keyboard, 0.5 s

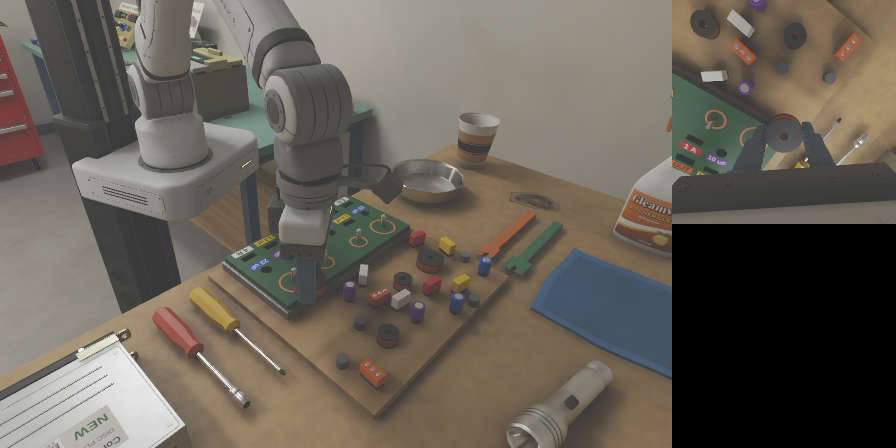R -24 360 413, 0 100 -1, -10 -1 -99, 41. Camera 443, 1 55 83, 100 -2 0

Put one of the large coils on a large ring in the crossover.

> a24 r2 w44 x9
